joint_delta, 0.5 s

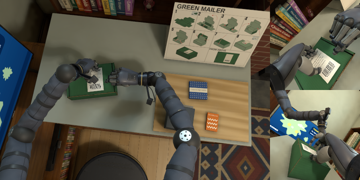R joints 75 17 -109 44 17 68 61, 604 19 261, -4 78 -63, -3 63 78, 14, tips 15 26 125, 15 67 125, 7 44 75, -10 40 66, -21 39 59. L joints 52 19 -41 82 39 -85 27, 634 108 254, -17 -7 -98, -97 21 15, 49, tips 15 -15 124, 21 -79 125, 4 -79 125, -12 -80 122, -27 -82 109. Torso joints 652. Base. Camera 351 -127 1214, 24 3 -97, 11 -99 0

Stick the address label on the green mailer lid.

R493496501490499500497501t500499500i500500500m500500500r500500499l500500500 L456505489606478457565505t500500500i500500500m502491502r500499500l499500500 B500500500
